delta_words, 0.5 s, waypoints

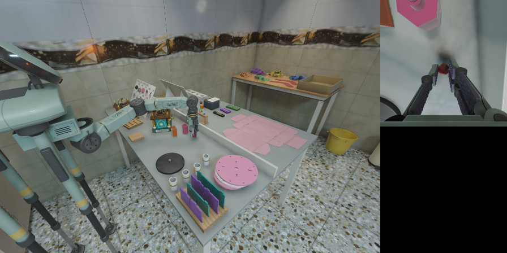R -1 626 951, 0 100 0, 92 0 38, 22. Base. Camera 663, -2 51 86, 100 4 0

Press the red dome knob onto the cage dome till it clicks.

R left 39 up 107 away 49 tipaway 4 ccw 3 tipleft 1 close 10 B500500500
